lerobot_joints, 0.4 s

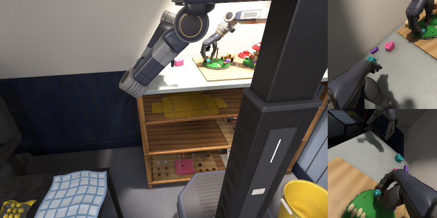R joints 24 84 -94 66 114 -59 -54, 544 -18 932, 0 -1 -100, 5 100 -1, 15, tips 15 32 125, 24 63 125, 6 61 125, -10 40 66, -21 39 60. L joints 71 46 -73 130 36 -98 32, 407 234 975, 0 0 -100, -100 0 0, 96, tips 15 12 123, 21 -106 124, 4 -106 125, -13 -107 122, -28 -104 102. Torso joints 585. Base. Camera -532 367 1303, 83 -8 -55, -11 -99 -3
{"right_j1.pos": 23.6, "right_j2.pos": 83.7, "right_j3.pos": -94.2, "right_j4.pos": 66.1, "right_j5.pos": 114.3, "right_j6.pos": -59.0, "right_j7.pos": -53.6, "right_grip.pos": 16, "right_thumb_x.pos": 15.4, "right_thumb_y.pos": 31.8, "right_thumb_z.pos": 124.5, "right_index_x.pos": 24.1, "right_index_y.pos": 63.4, "right_index_z.pos": 125.0, "right_middle_x.pos": 6.0, "right_middle_y.pos": 60.8, "right_middle_z.pos": 125.2, "right_ring_x.pos": -10.0, "right_ring_y.pos": 40.2, "right_ring_z.pos": 66.1, "right_little_x.pos": -21.1, "right_little_y.pos": 38.7, "right_little_z.pos": 59.8, "left_j1.pos": 71.3, "left_j2.pos": 45.8, "left_j3.pos": -73.2, "left_j4.pos": 130.4, "left_j5.pos": 36.1, "left_j6.pos": -97.5, "left_j7.pos": 32.3, "left_grip.pos": 100, "left_thumb_x.pos": 15.0, "left_thumb_y.pos": 12.0, "left_thumb_z.pos": 123.1, "left_index_x.pos": 21.1, "left_index_y.pos": -105.7, "left_index_z.pos": 124.2, "left_middle_x.pos": 4.0, "left_middle_y.pos": -106.2, "left_middle_z.pos": 125.3, "left_ring_x.pos": -12.6, "left_ring_y.pos": -106.9, "left_ring_z.pos": 121.5, "left_little_x.pos": -28.2, "left_little_y.pos": -104.4, "left_little_z.pos": 102.2, "t1.pos": 585.1, "forward.pos": 0.0, "left.pos": 0.0, "turn_left.pos": 0.0}

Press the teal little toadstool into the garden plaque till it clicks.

{"right_j1.pos": 23.9, "right_j2.pos": 83.7, "right_j3.pos": -93.9, "right_j4.pos": 66.3, "right_j5.pos": 114.7, "right_j6.pos": -59.2, "right_j7.pos": -53.8, "right_grip.pos": 2, "right_thumb_x.pos": 15.4, "right_thumb_y.pos": 39.5, "right_thumb_z.pos": 124.6, "right_index_x.pos": 24.1, "right_index_y.pos": 57.3, "right_index_z.pos": 125.0, "right_middle_x.pos": 6.0, "right_middle_y.pos": 52.9, "right_middle_z.pos": 125.2, "right_ring_x.pos": -10.1, "right_ring_y.pos": 40.1, "right_ring_z.pos": 65.8, "right_little_x.pos": -20.7, "right_little_y.pos": 38.8, "right_little_z.pos": 59.9, "left_j1.pos": 71.2, "left_j2.pos": 45.9, "left_j3.pos": -73.1, "left_j4.pos": 130.4, "left_j5.pos": 36.2, "left_j6.pos": -97.6, "left_j7.pos": 32.3, "left_grip.pos": 100, "left_thumb_x.pos": 15.0, "left_thumb_y.pos": 12.0, "left_thumb_z.pos": 123.1, "left_index_x.pos": 21.1, "left_index_y.pos": -105.7, "left_index_z.pos": 124.2, "left_middle_x.pos": 4.0, "left_middle_y.pos": -106.2, "left_middle_z.pos": 125.3, "left_ring_x.pos": -12.6, "left_ring_y.pos": -106.9, "left_ring_z.pos": 121.5, "left_little_x.pos": -28.2, "left_little_y.pos": -104.4, "left_little_z.pos": 102.2, "t1.pos": 584.7, "forward.pos": 0.0, "left.pos": 0.0, "turn_left.pos": 0.0}
